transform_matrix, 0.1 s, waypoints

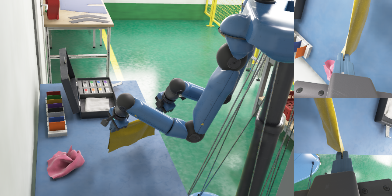R 401 77 173, 43 -16 -89, 78 -42 46, 2. L 522 307 174, 38 -26 -89, -79 42 -45, 2. Base. Camera -100 1463 1102, 33 -80 -50, -91 -42 8
right matrix: 0.447 0.785 0.429 0.401 0.893 -0.419 -0.163 0.077 0.052 0.456 -0.888 0.173; gripper: 0.002
left matrix: -0.488 -0.788 0.376 0.522 -0.872 0.418 -0.256 0.307 0.044 -0.452 -0.891 0.174; gripper: 0.002
base: 0.000 0.000 0.000

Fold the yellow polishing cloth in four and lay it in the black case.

right matrix: 0.448 0.785 0.428 0.402 0.893 -0.420 -0.164 0.077 0.050 0.456 -0.889 0.173; gripper: 0.004
left matrix: -0.490 -0.788 0.373 0.524 -0.871 0.421 -0.255 0.308 0.044 -0.450 -0.892 0.172; gripper: 0.004
